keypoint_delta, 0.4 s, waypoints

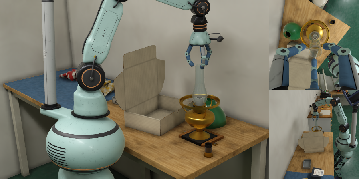R 268 447 1688, 1 100 0, -82 0 -58, 55, tips 0 -35 147, 31 18 147, -31 18 146. Base. Camera 1592, -2 31 95, 100 5 0

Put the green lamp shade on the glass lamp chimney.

R529478566505499505492499496t500496500i503502500m497502500 B499500500
